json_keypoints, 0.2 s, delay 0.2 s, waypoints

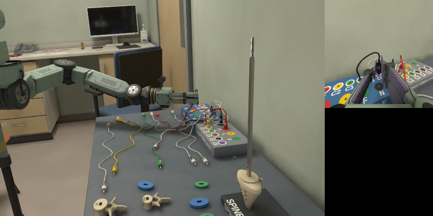R 897 63 890, 93 -36 -4, -36 -93 -4, 11. Base. Camera 608 -1082 1221, 13 94 -30, 99 -16 -6
{"arm": {"points": [785.5, 106.2, 895.0, 902.8, 76.9, 890.8, 891.5, 48.2, 889.5]}, "base": [0.0, 0.0, 0.000]}

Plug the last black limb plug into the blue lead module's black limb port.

{"arm": {"points": [786.0, 66.2, 869.5, 906.3, 67.2, 864.7, 904.8, 47.3, 864.9]}, "base": [0.0, 0.1, 0.000]}
